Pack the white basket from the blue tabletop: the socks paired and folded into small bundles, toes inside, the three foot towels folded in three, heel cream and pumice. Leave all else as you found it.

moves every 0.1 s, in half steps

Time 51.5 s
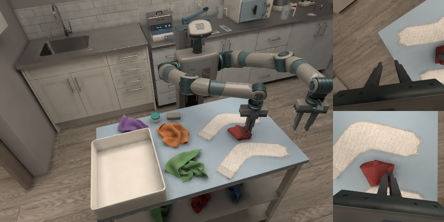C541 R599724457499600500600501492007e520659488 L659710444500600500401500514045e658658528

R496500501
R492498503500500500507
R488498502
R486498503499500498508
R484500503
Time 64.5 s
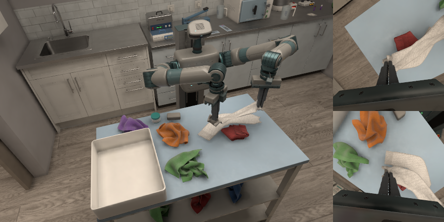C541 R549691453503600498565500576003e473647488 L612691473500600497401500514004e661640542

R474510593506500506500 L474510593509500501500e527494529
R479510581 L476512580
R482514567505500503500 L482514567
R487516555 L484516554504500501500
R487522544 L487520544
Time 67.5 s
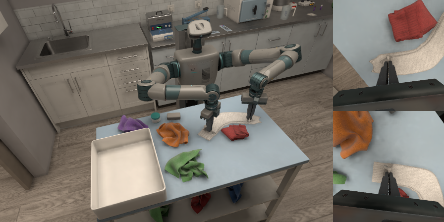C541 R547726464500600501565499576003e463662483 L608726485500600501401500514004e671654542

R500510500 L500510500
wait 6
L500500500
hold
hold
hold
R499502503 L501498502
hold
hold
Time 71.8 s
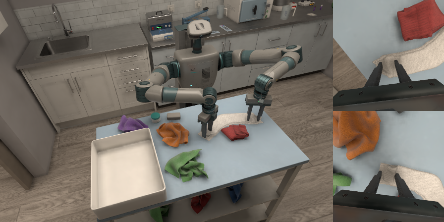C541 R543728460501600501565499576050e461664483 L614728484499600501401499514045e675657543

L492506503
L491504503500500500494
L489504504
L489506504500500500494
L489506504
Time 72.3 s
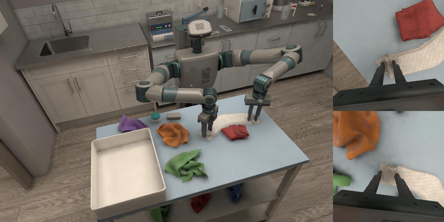C541 R543728460501600501565499576050e461664483 L613728484499600501401499514028e674657543

L489504504500500500495
L489504504
L491506503500500500494
L489506504
L491506505502500499495
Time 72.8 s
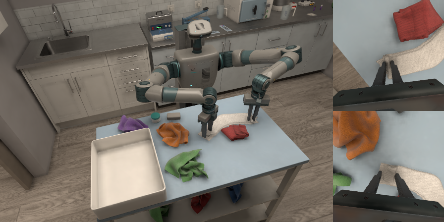C541 R543728460501600501565499576050e461664483 L611728484499600500401499514017e673656542

L489504504
L489504504502500499494
L489506504500500500494
L491506503
L493504504
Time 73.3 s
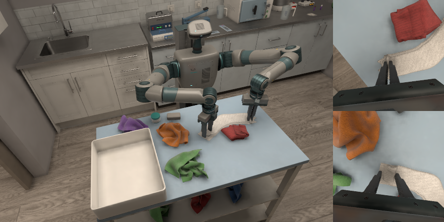C541 R543728460501600501565499576050e461664483 L610728484500600501401500513007e672656541

hold
hold
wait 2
R501490502498500501500 L494494502
R501480502 L492482503
R501470502 L486470503
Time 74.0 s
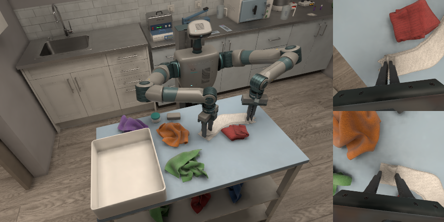C541 R543727460500600501565499576050e461664483 L609728484500600501401500514007e672656541

R498468501498500501497 L484464503
R492466496 L478462505
R484468491 L472466505
R475468483 L466470505
R469470477 L462472506
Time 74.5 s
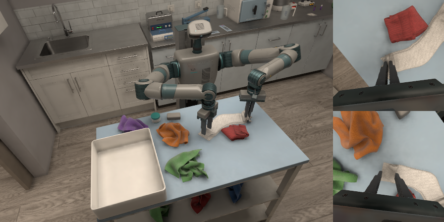C541 R541721458500600500565500576047e460661484 L604721485500600501401499514007e669652540

R466474475 L458476508499498498500
R469476477 L456480506
R470480479 L452484508e469482483
R472482478 L449488506e466484482
R472484480 L450494508e468486481
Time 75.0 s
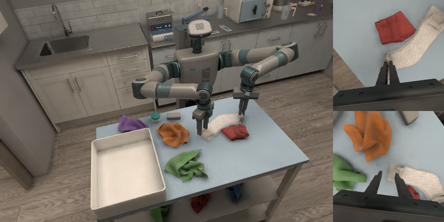C541 R535716453500600500565500576047e456660486 L595717486500600500401500513007e663648537

R472484480 L450498508501498502500
R475484481 L452502508
R475486483 L452506508
R478486486 L454510507
R480488485498502501497 L458514508498498501500
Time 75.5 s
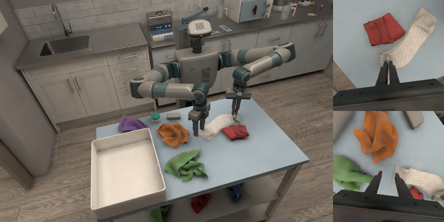C541 R529713449500600500565500576047e454660486 L585718487500600501401500512007e656647533

R485490488 L462518506
R489492491 L468522506
L472524505
L478526505
L484528503
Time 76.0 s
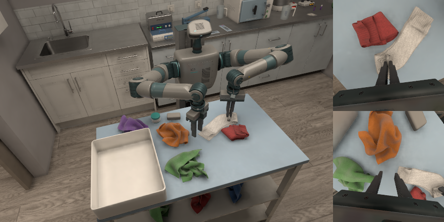C541 R527712447500600499565500576044e453659487 L578722488500600500401500511007e652648530

L489528504500500500500e490510489
L492520503
L497510503
hold
hold
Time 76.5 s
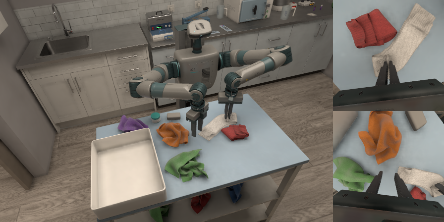C541 R527712447500600499565501576044e453659487 L577726488500600500401500511007e651649529

hold
hold
hold
R502498499
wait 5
L495500504500500500503
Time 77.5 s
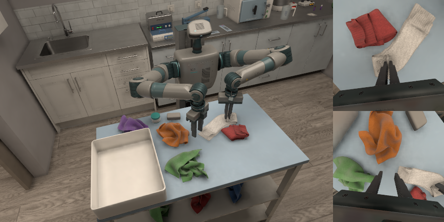C541 R527712447500600499565501576044e453659487 L577726488500600500401500511007e651649529

R501498502503500501500 L491500503500500500511
L488500502
L490500501501500502508
L492498503
L494494502
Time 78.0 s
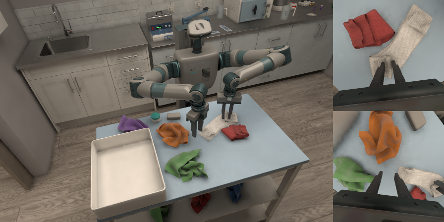C541 R527712447500600500565500576044e454659487 L575726488500600500401500511026e650648528

L497482503
L499466503
L499450503
R501498504 L504440501500500500508
R504498507 L520446497
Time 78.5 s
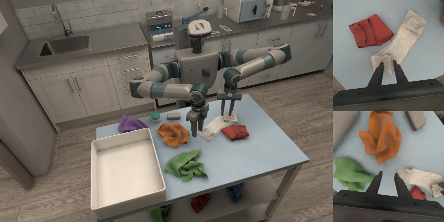C541 R527712447500600500565500576044e454659487 L575718488500600500401499511034e649646529

R508500510 L544456494500498500508
R516502518 L578466489e546498531
R525504523 L611472484500498500508e565506542
R529506530 L631478482e575514547
R533508535 L639482481500500500507e577522548
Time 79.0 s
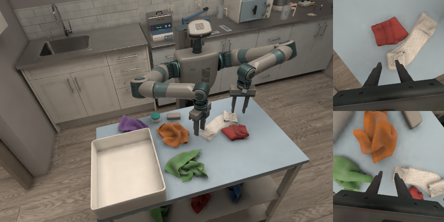C541 R531713451499600500565500576044e455659486 L593712485499600501401499510057e659645536

R539510540 L641486480499498498500e573524547
R544514544 L639490481499498498506e566524546
R552518548 L639492481e561526543
R556520553500502500500 L640494483499498498507e556526542
R553522550 L633494487e549524539
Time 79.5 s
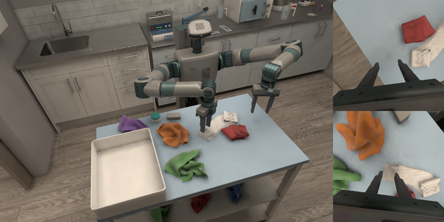C541 R541717460499600500566500575044e460659485 L622710480499600500400499509070e673650546

R544524544 L623496490499498498505e542520537
R532526532 L606496496
R520528523 L590498499499498498505
R511530515 L575498504
R506530511 L563498504
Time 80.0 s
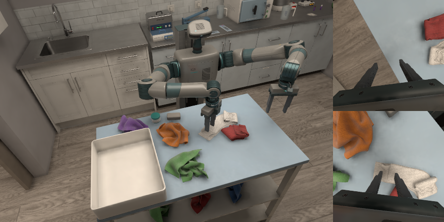C541 R547723465499600500566500575044e464660483 L643710479500600500400500508080e681654554

R502522506 L542498505
hold
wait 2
R499498503 L499498503500500500500
hold
hold
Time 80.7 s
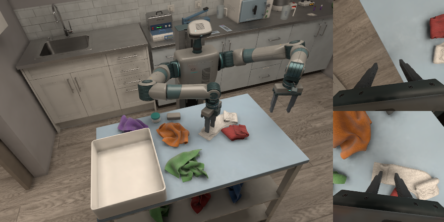C541 R547725465499600500566500575044e465662483 L647710480500600500400500508080e684655556

hold
R496498501 L497496503
hold
hold
R498502501
R499508503 L498498501
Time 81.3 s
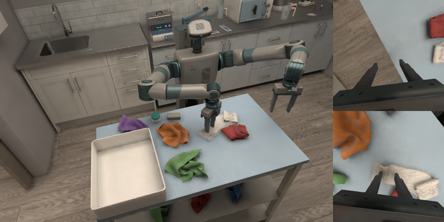C541 R547725465499600500566500575044e464662483 L647710480500600500400500508080e684655556

R499514503
R499516503
R498516501
R498512501
R498510501
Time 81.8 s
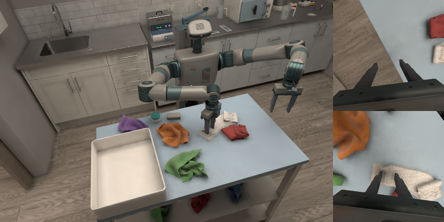C541 R547728465499600500566500575044e464664482 L647710480500600500400500508080e683655556

R499510503
hold
R498506501
hold
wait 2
R499506503500502500495
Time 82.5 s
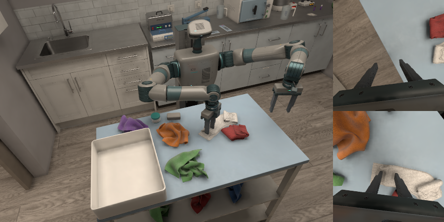C541 R547728465499600500566500575044e464664482 L647710480500600500400500508080e683655556

R499506504
R502506506500500500495
R504506507
R505506509502500499494
R506506511
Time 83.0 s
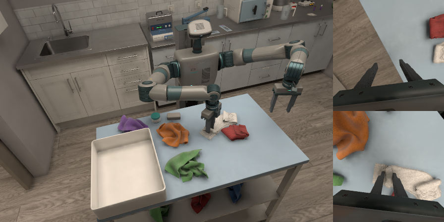C541 R548728466499600500567501575029e465664482 L646710480500600500400500508080e683655555

R506504511502500499495
R506506511
R505506509500500500494
R505506509
R505504509502500499494
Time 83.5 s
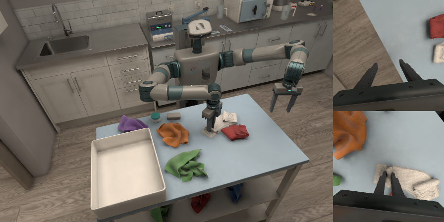C541 R549728467499600500567501575018e466663482 L646710480500600500400500508080e683655556

R506506511
R506506511502500499493
R506506511500500500493
R503504509
R503506508
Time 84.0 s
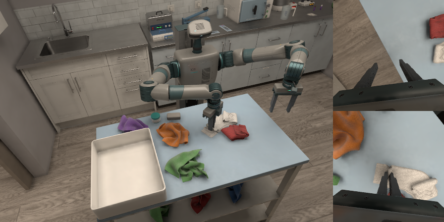C541 R550728469499600500567501574008e467663482 L646710480500600500400500508080e683655556

hold
hold
hold
hold
R499504504
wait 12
R502490506
R505482509501502497500
R509472514501504497500
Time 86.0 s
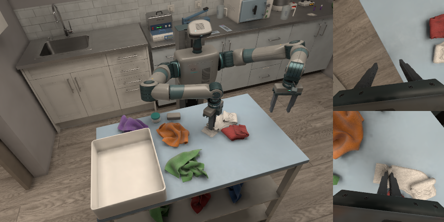C541 R551727469499600500567500574008e467663482 L647710480500600500400500508080e683655556

R509468516501506497500
R513464519501506497500
R515462520501508497500
R518460522500510500500
R520458523500514500500
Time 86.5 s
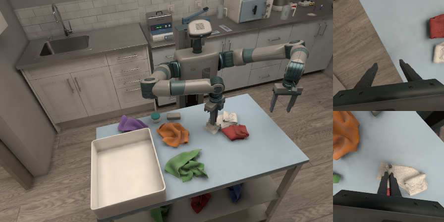C541 R554720473501600501570499571008e469659483 L647710480500600500400500508080e683655556

R524456528500520500500
R529456530500524500500
R532460532500526500500
R532464532500528500500
R534470531502530499500
